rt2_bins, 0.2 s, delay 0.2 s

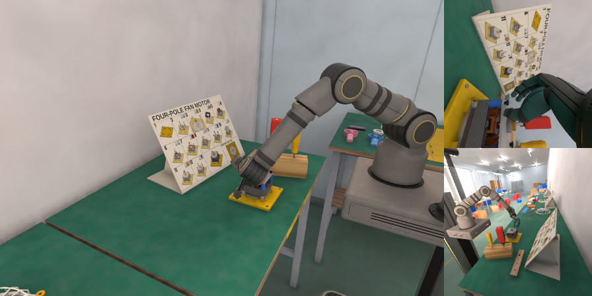R 498 124 103, 0 -70 -71, 86 -36 36, 25, tips 14 17 104, 20 55 106, 5 55 105. Base. Camera 139 938 577, 44 -80 -40, -87 -49 1

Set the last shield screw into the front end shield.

0 128 128 132 128 128 128 191 128 129 128 128 128 128 128 128 128 128 128 128
